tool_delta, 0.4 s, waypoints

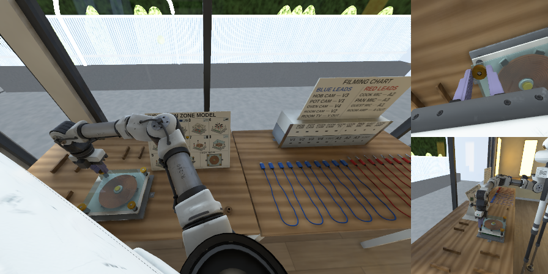R -470 531 352, 0 100 -1, 100 0 -2, 27. Base. Camera 632, 0 68 73, 100 0 0

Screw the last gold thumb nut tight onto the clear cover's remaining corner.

R502501500500500608494 B500500500
